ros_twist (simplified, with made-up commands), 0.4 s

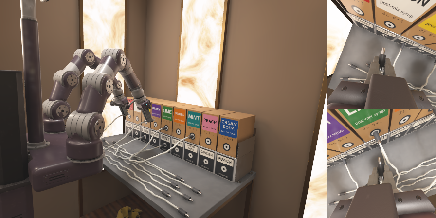R 525 31 233, 42 -10 -90, -20 -98 1, 16. L 531 309 220, 40 9 -91, 22 -98 0, 16. Base. Camera -192 -848 488, 68 72 -16, 73 -68 5

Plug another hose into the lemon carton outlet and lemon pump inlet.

right_twist: {linear: {x: 0.068, y: 0.168, z: -0.063}, angular: {x: 0.00, y: 0.00, z: 0.33}}
right_gripper: {position: 0.000}
left_twist: {linear: {x: 0.071, y: 0.035, z: -0.014}, angular: {x: -0.01, y: 0.00, z: -0.29}}
left_gripper: {position: 0.000}
cmd_vel: {linear: {x: 0.000, y: 0.000}, angular: {z: 0.000}}
